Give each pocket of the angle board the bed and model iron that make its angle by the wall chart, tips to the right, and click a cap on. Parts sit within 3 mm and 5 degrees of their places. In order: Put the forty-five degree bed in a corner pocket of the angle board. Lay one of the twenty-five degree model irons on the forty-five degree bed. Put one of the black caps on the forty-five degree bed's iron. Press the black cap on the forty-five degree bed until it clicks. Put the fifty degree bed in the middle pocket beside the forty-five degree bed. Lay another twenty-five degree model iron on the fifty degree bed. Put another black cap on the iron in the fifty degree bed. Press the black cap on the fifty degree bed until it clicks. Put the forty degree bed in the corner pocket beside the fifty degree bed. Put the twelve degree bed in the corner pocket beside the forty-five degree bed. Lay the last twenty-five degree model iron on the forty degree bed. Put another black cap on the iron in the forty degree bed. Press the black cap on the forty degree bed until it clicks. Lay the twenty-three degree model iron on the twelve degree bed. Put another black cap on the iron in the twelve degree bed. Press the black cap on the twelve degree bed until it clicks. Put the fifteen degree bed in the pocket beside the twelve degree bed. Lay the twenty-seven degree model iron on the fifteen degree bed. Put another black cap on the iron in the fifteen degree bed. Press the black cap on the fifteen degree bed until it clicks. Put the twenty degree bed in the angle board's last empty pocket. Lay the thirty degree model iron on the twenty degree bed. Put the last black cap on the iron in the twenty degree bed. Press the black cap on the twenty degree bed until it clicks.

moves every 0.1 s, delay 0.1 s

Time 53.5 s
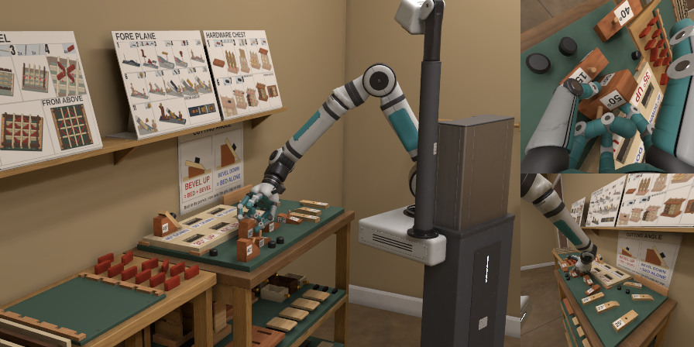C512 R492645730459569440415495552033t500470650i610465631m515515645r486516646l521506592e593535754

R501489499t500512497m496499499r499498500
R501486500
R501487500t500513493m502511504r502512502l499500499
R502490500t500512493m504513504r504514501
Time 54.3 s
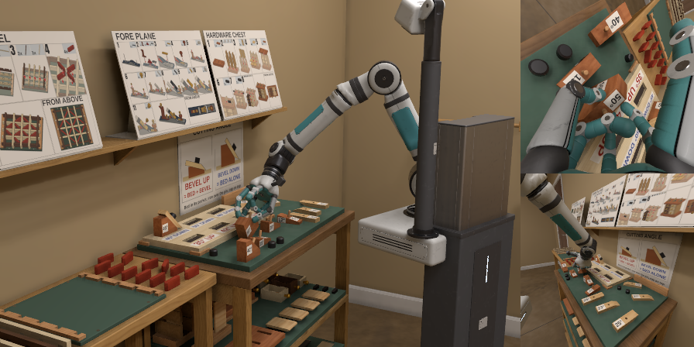C512 R492639730459569440415495552039t500484641i610465631m517529649r488530647l520506593e597533753

Rt500493507m497491498r498484498
Rt500493507m495489497r496486499
Rt500494506m496488497r496487500
R502500501499500500500t500494505m496488497r495487500
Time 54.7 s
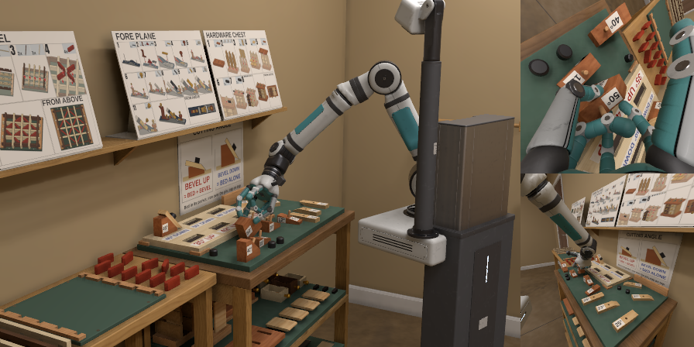C512 R492639730459569440415495552034t500476648i610465631m515522647r485520646l520506593e597533753

R503502503498500500500t500498502m496489496r497490499
R504504504498500501500
R504505505498500501500
R504505506497500501500
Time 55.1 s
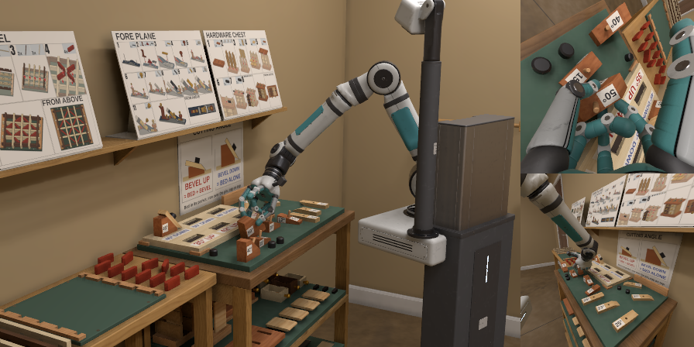C512 R493640731459567438415495552032t500469652i610465631m512514645r481511647l520506593e597533754

R504506506497500502500
R504506506497500502500
R504505505497500501500
R503505504498500501500
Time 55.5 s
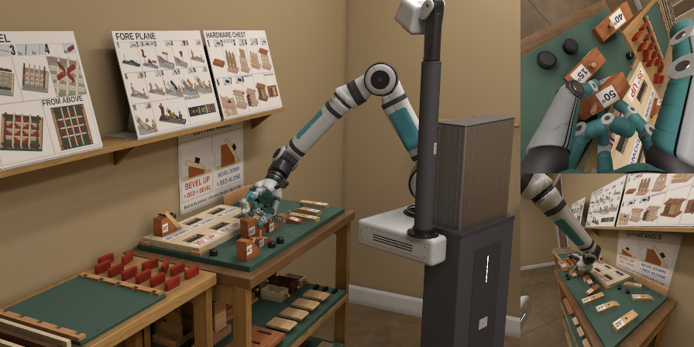C512 R494642734457563435415496552031t500468652i610465631m512513644r481511646l520506593e595534756

R503504503499500501500
R503503503499500501500
R502502502499500501500
hold
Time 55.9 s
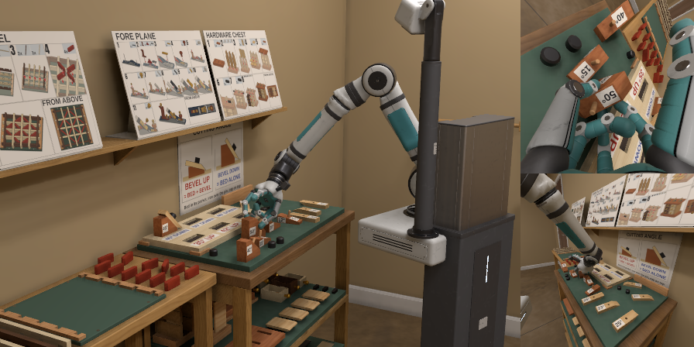C512 R495643735457561434415496552032t500468652i610465631m512513644r481511646l520506593e594535758

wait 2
Rt500489498m504506499r496506499
Rt500491497
Rt500491496
R501499500t500485499m505506500r497504501
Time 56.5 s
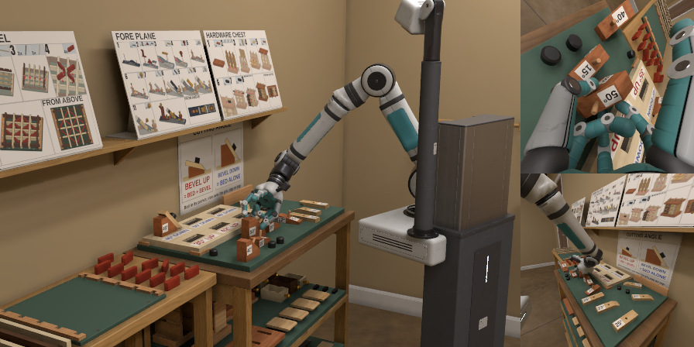C512 R495644736457561434415496552040t500462650i610465631m514517643r479514645l520506593e593535758

Rt500492499m502504501r502503501
Rt500499499m500502502r504503501
Rt500506499r506503501
Rt500506499m498500502
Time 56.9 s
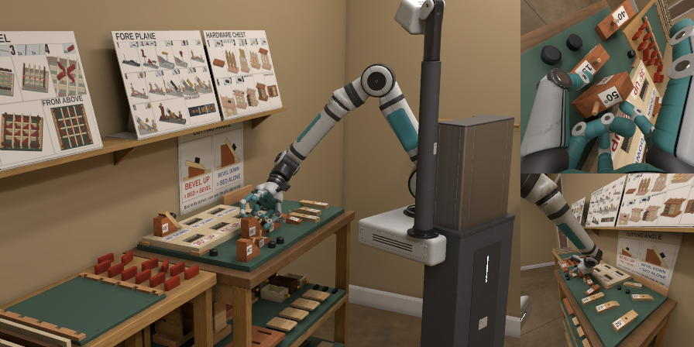C512 R495644736457561434415496552053t500452648i610465631m518522644r479519646l520506593e593535758

Rt500504499r503502500
hold
hold
R501498499501502499500
R501498497502504498500
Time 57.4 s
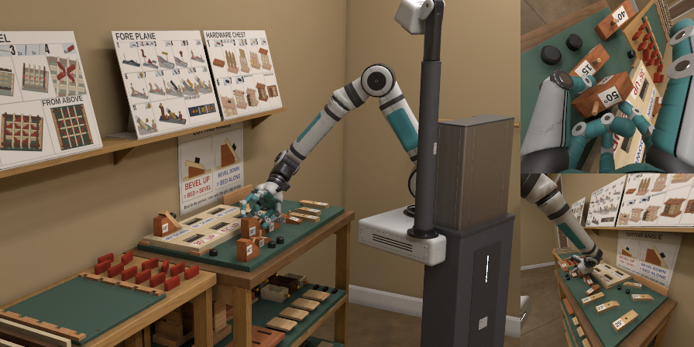C512 R495644736457561434415496552047t500459647i610465631m516522646r484521646l520506593e593535758

R501497495503507498500
R501497494504509497500
R501496495504509497500
R501497496504508497500
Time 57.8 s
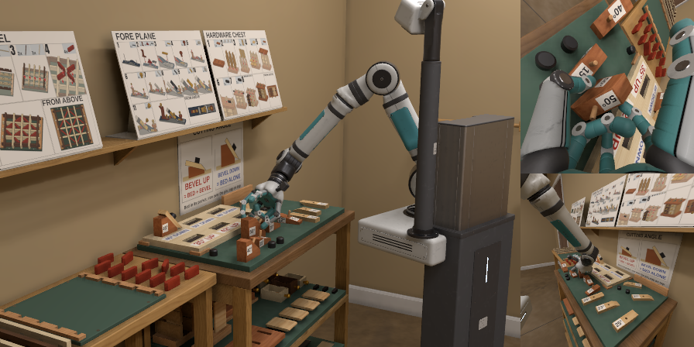C512 R495644734453565440420497560047t500459647i610465631m516522646r484521646l520506593e597533755

R502498496503507498500
R502498496502504499500
R502498498501502500500
R501499500
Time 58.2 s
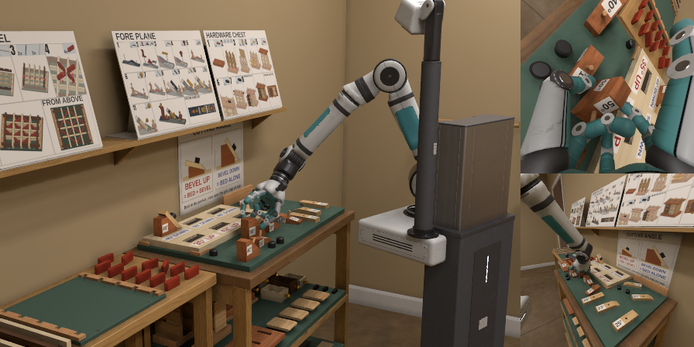C512 R495643732450569448426496567047t500459647i610465631m516522646r484522646l520506593e601531752

hold
hold
Rt500511500
Rt500512502
Rt500512501
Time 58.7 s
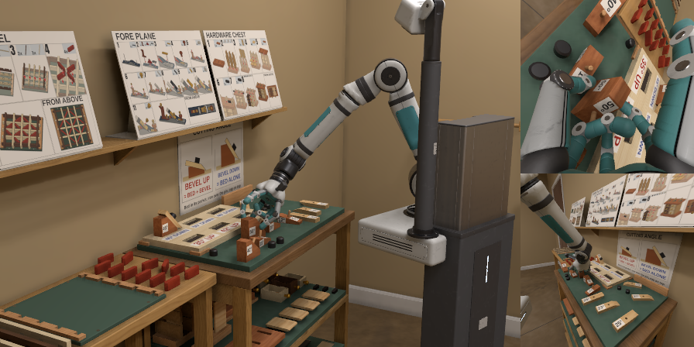C512 R495643732449569449426496568046t500460647i610465631m516522646r484522647l520506593e601531752

Rt500513499
hold
Rt500507499
Rt500507499m500499500
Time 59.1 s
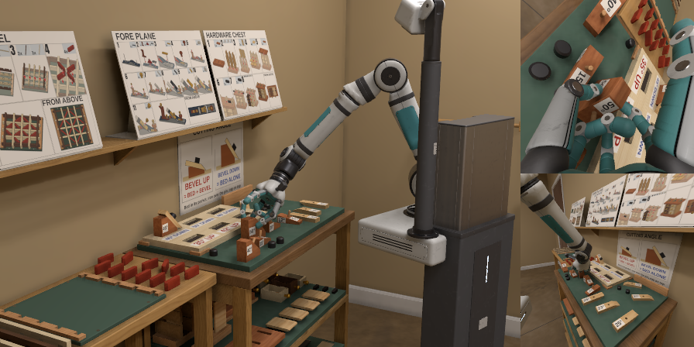C512 R495643732449569449426496568036t500476647i610465631m516522646r484522647l520506593e601531752

Rt500509498m500498500r501499500
Rt500511497m500496500r501498500
Rt500511496m500494500r501496500
Rt500511495m499492499r501493499
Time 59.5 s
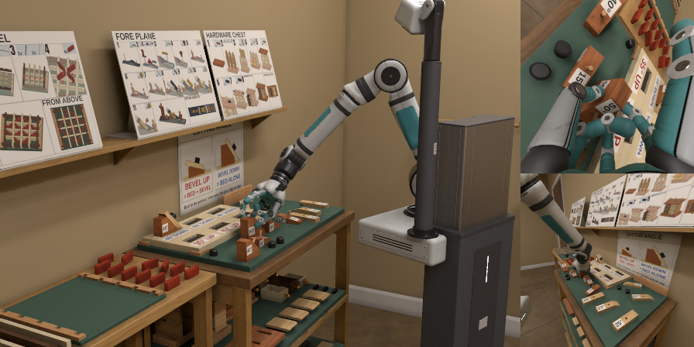C512 R495643732449569449426496568036t500480648i610465631m516524647r484524647l520506593e601531752

Rt500509494m498489497r501490497
R501499500
R501497500
R501493500
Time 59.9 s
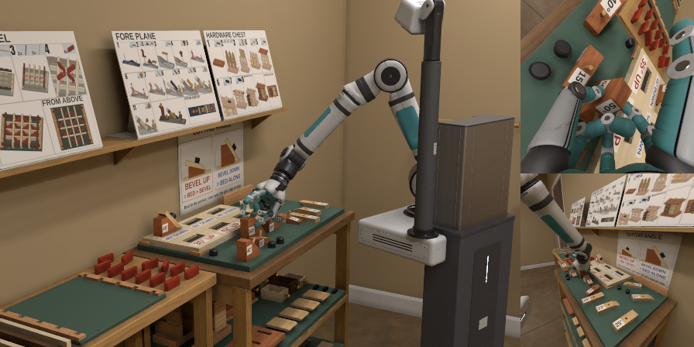C512 R495643733449569449426496568035t500479647i610465631m516522648r485523648l520506593e601531752

R501488500
R502486500
R502487500
R501490500
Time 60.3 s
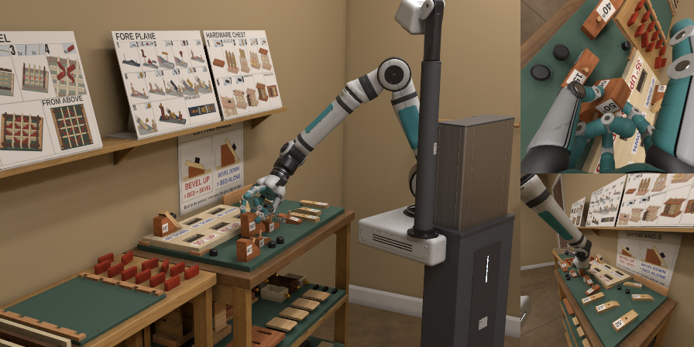C512 R495639732449569449426496568034t500479647i610465631m516522648r484523647l520506593e604530752

R500493500
hold
R501498500
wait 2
R497497503
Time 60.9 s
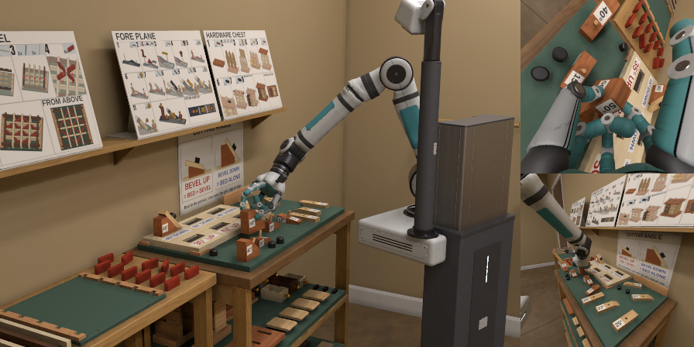C512 R495636732449569449426496568034t500479647i610465631m516522648r484523647l520506593e605529752

R490494507500499501500
R482492512500498502500
R474491517500498503500
R466492522500497504500
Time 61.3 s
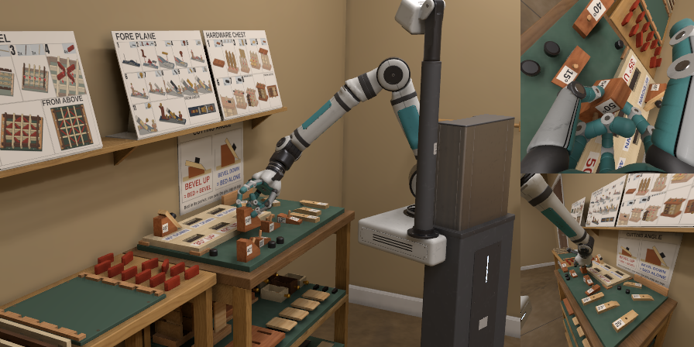C512 R490635735449569448425495566034t500479647i610465631m516522648r484522647l520506593e602530753

R461493525500496504500
R459496527501496504500
R458498526501497504500
R459500526501497504500
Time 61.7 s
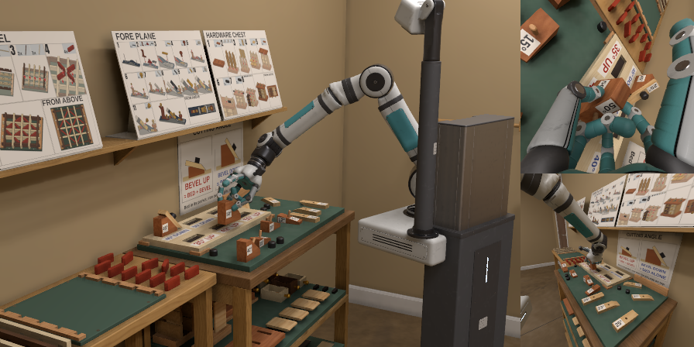C512 R474632745449566445422491562034t500479647i610465631m516522648r484522647l520506593e590537758

R459502526501497504500
R463503525501497504500
R468503521500497504500
R475502516500498503500
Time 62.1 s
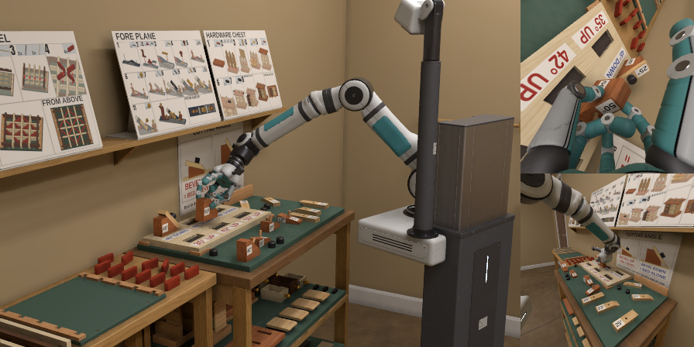C512 R456634756449565444420487558034t500479647i610465631m516522648r484522647l520506593e576548764

R482502512500499503500
R489501507
R493501505
R496501503500500501500
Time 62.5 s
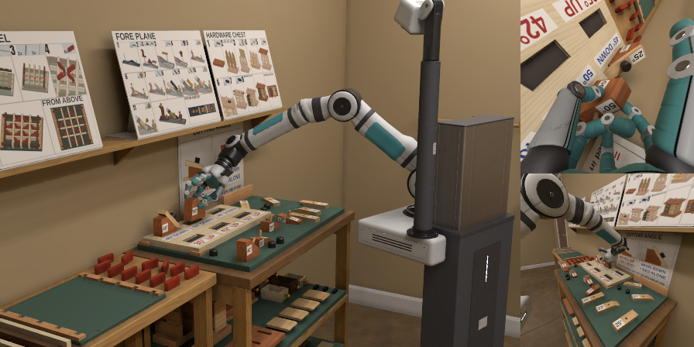C512 R447635761448563442419484556034t500479647i610465631m516522648r484522647l520506593e569556768

hold
R501500500
hold
hold
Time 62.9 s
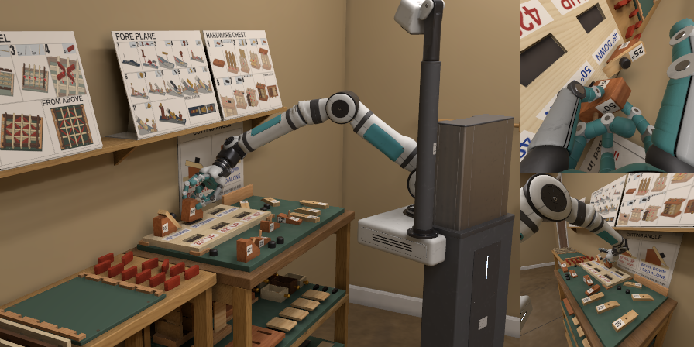C512 R445636762448562442419483556034t500479647i610465631m516522648r484522647l520506593e568557769

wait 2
R501500500501499500500
R501502499
R502503499
R502502500
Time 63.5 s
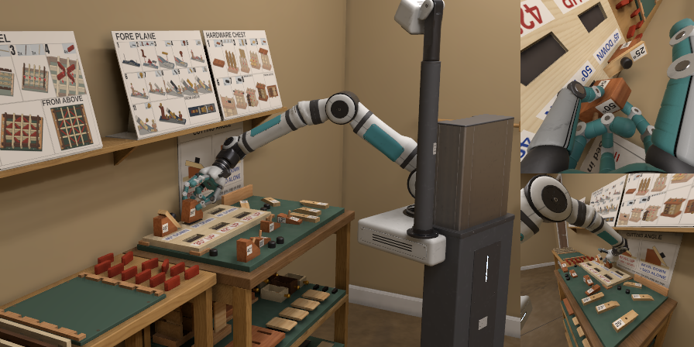C512 R445637762448563442418483555034t500479647i610465631m516522648r484522647l520506593e568558769

R503500501
R504499501
R503500500
R502501500
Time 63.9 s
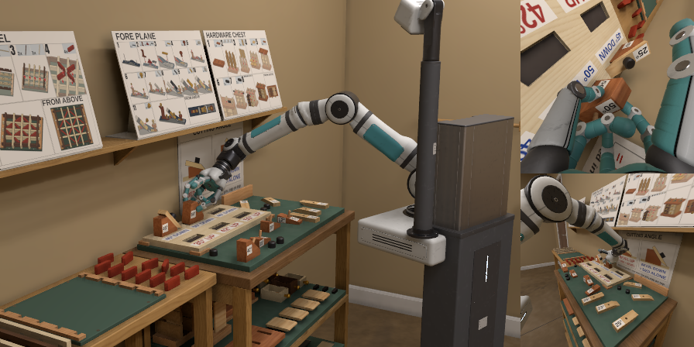C512 R446638762448563442418483555034t500479647i610465631m516522648r484522647l520506593e568558769

R500503500500500497500
R498502500499500495500
R497502499499500493500
R497501500500500493500
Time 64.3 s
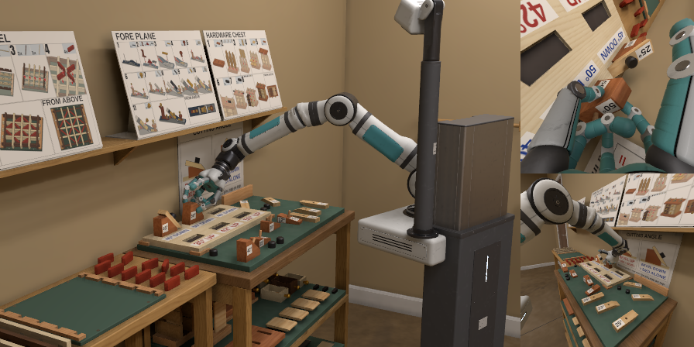C512 R445639762450565442418486555034t500479647i610465631m516522648r484522647l520506593e566559769

R499500500500500496500
hold
hold
R501499500500500500500
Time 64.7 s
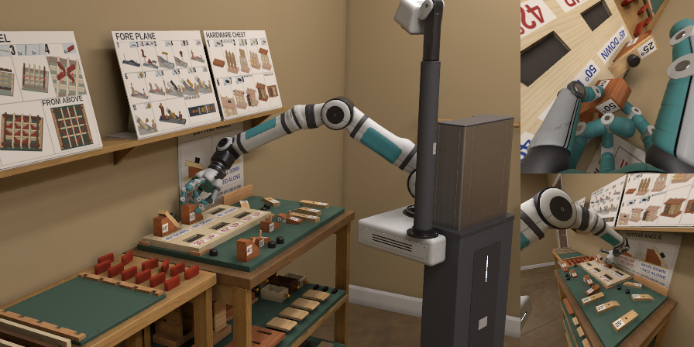C512 R444640762455568442417492555034t500479647i610465631m516522648r484523647l520506593e564562769

hold
hold
Rt500489500m505507500r495507500
Rt500491497m504506499r496506499
Rt500491497
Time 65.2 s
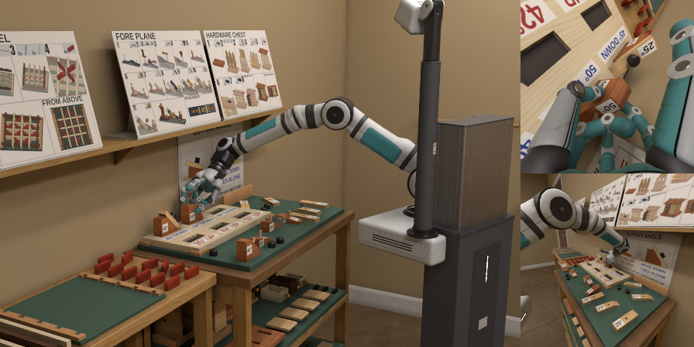C512 R444640762455568442417492555036t500478646i610465631m516522648r484523647l520506593e564562769

Rt500492499m503505500r497505500
Rt500497502m501502500r498501500
Rt500500502r499500500
Rm500499500
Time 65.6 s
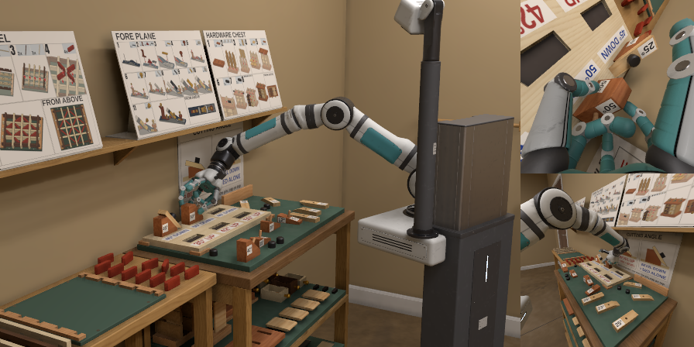C512 R444640762455568442417492555053t500467645i610465631m521529647r480529647l520506593e564562769

Rt500502501
hold
hold
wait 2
R505494504
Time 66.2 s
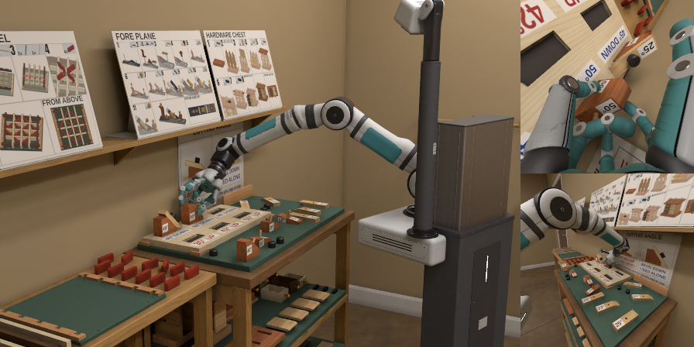C512 R444640762455568442417492555051t500469647i610465631m521528647r479529647l520506593e564562769

R508489508
R510486511
R512489511502498500500
R518493514505495502500
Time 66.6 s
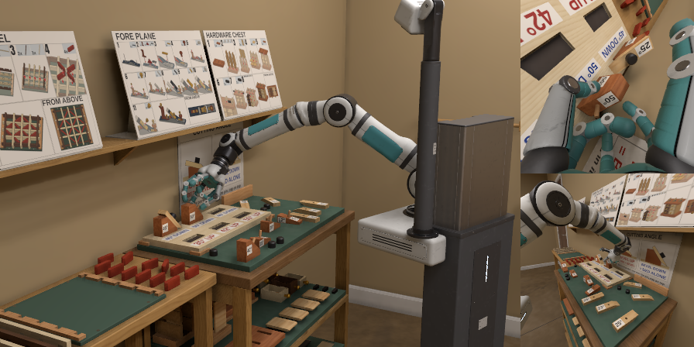C512 R447636766455568442417492555051t500469647i610465631m521528647r479528647l520506593e566560770

R527498517509493504500
R536502521513489505500
R543505524517486506500
R547506525518484505500
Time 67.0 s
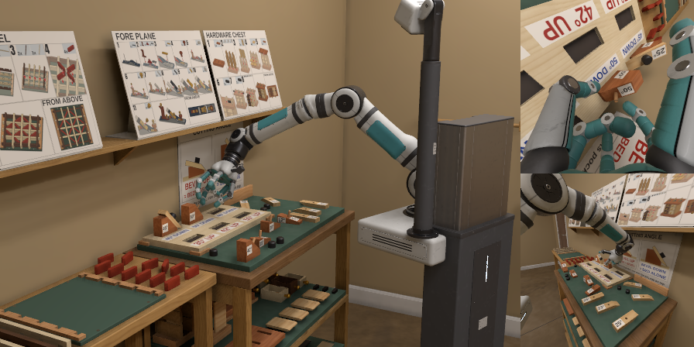C512 R459637774458573447411479542051t500469647i610465631m521528647r479528647l520506593e572553771

R549505524517483504500
R550504523517483502500
R550503523516483501500
R550502522515483500500
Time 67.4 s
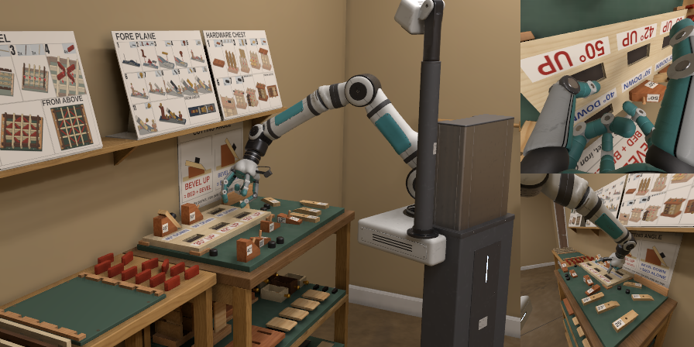C512 R480639785464583457407466512051t500469647i610465631m521528647r479528647l520506593e583544771

R551501522515483500500
R550500522515482499500
R550500523514482498500
R549501525514481497500
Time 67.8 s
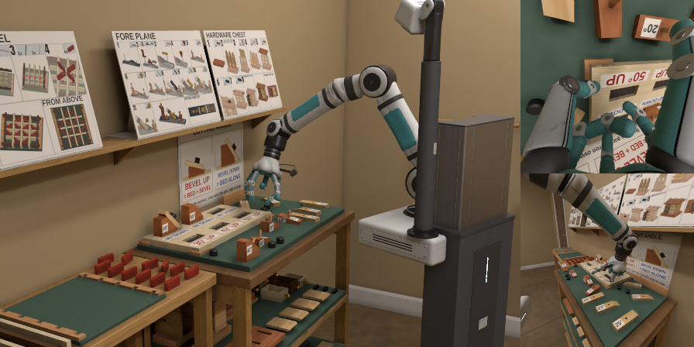C512 R501640795473591468408466481051t500469647i610465631m521528647r479528647l520506593e595537769

R548501527514480497500
R546501528514480497500
R546501529513479496500
R545503530513479495500
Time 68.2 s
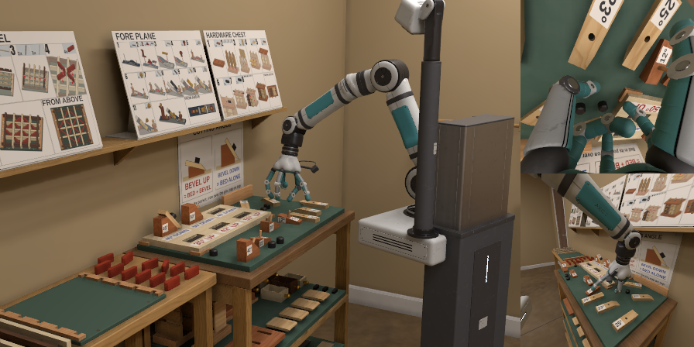C512 R521641807484597480417476449051t500469647i610465631m521528647r479528647l520506593e603532767

R545504531512479495500
R542506530511480495500
R539507528509481495500
R531507523507484495500
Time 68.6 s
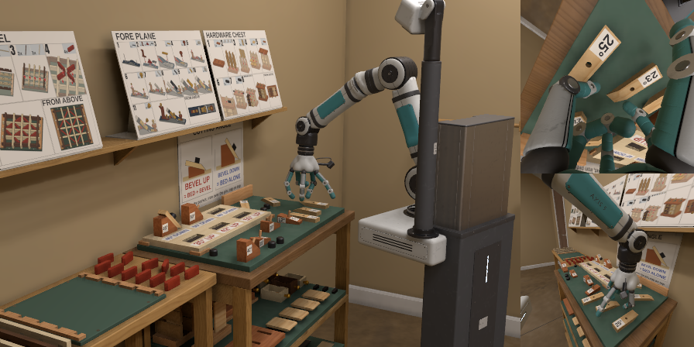C512 R539644820494600493436491424051t500469647i610465631m521528647r479528647l520506593e609530767

R524506518506488496500
R516505512504492497500
R511504507503495498500
R507503504
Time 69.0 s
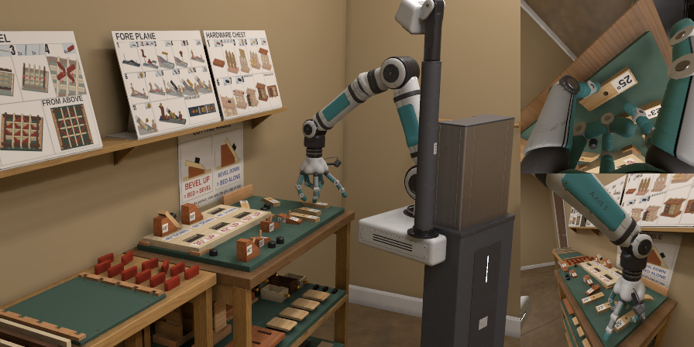C512 R548647827500600499449499414051t500469647i610465631m521528647r479528647l520506593e611530768

R504502502501499500500
hold
hold
hold
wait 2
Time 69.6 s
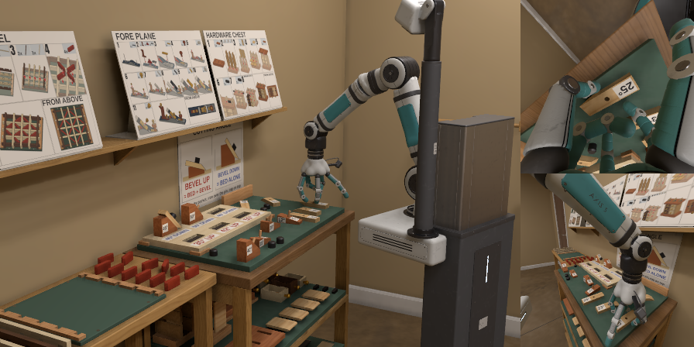C512 R549648828500600500450500413051t500469647i610465631m521528647r479528647l520506593e611530768

R500505498500501500500
R499509498500502500500
R500510499
R502506501
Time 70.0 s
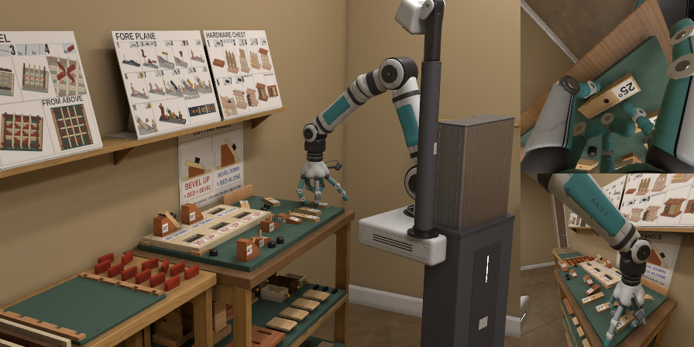C512 R549651827500600500449500414051t500469647i610465631m521528647r479528647l520506593e610531769

R503503501
hold
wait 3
Rt500511500
Rt500510502
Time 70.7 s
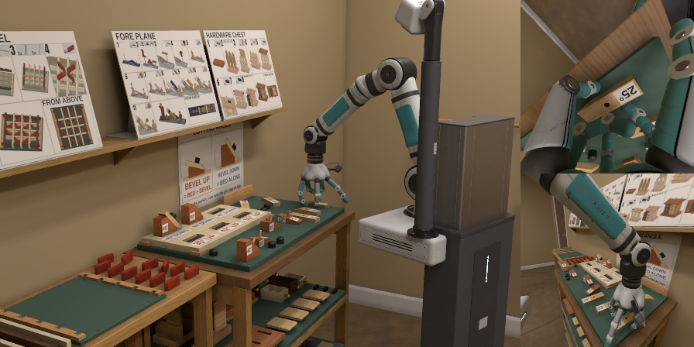C512 R549652828500600500449500414051t500469647i610465631m521528647r479528647l520506593e610531769

Rt500511501
Rt500510499
Rt500507498
hold
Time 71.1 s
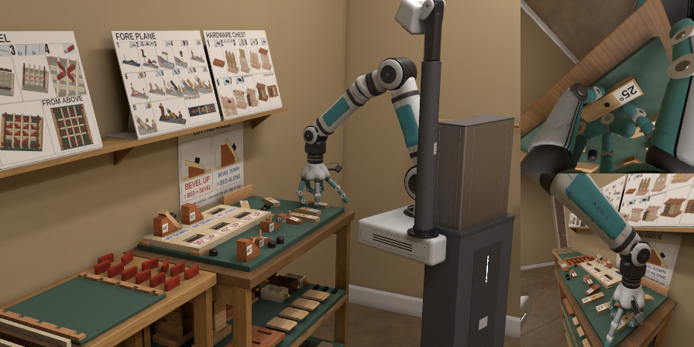C512 R549652828500600500449500414043t500481648i610465631m521528647r479528647l520506593e610531769

Rt500503499m500500499
Rt500504499r500499500
Rt500506498m499500498r501498500
Rt500506498
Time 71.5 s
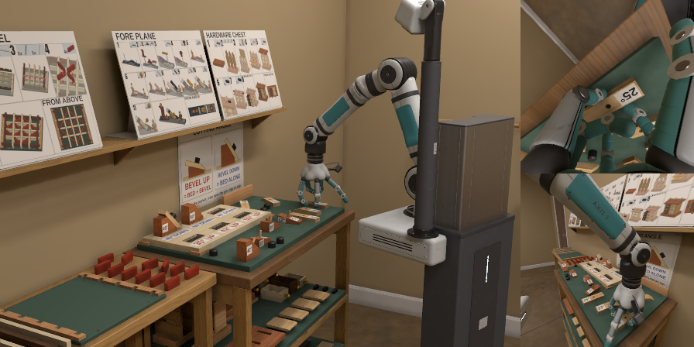C512 R549652828500600500449500414041t500485647i610465631m521529647r479529647l520506593e610531769

Rt500506497m499498499r501496500
Rt500505497m499496500r501495499
hold
hold
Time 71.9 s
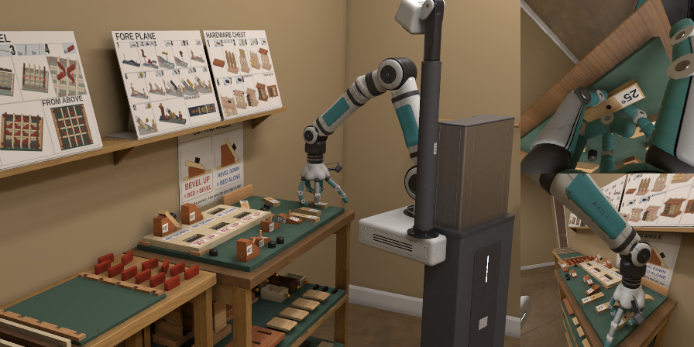C512 R549652828500600500449500414040t500487647i610465631m520530646r479529647l520506593e610531769

R501500500
hold
hold
R501497500
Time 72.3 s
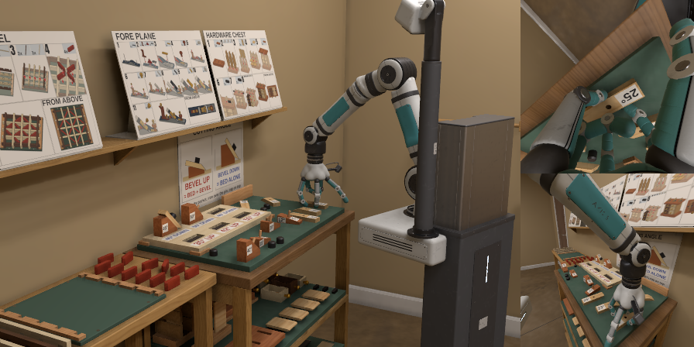C512 R549652828500600500449500414040t500487646i610465631m520529647r479529647l520506593e609531770

R501493500
R501489500
R501487500
R501488500
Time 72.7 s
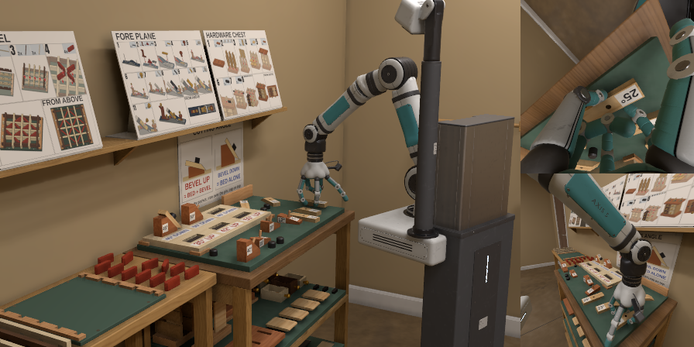C512 R549650828500600500449500414040t500487646i610465631m520529647r479529647l520506593e610531769

R501490500
R501493500
hold
R501498500500500501500
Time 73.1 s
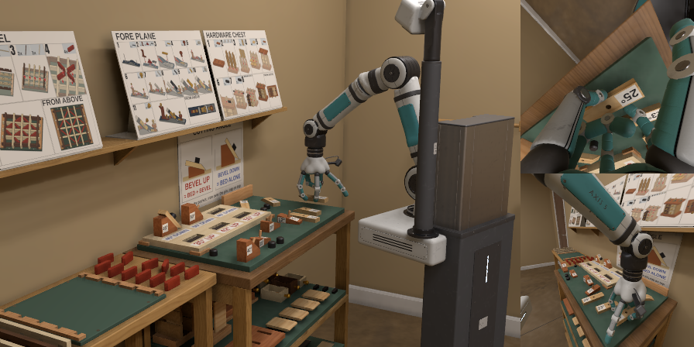C512 R549646828500600500449500414040t500487646i610465631m520529647r479529647l520506593e612530767

R502499499
hold
hold
R495498496499503501500
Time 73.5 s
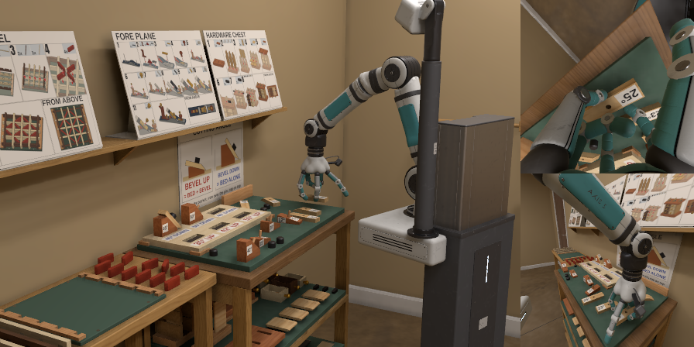C512 R549646828499600500449500414040t500487646i610465631m520529647r479529647l520506593e612530767

R489496491497506502500
R480496485494510502500
R473496479492515503500
R465496474490519504500
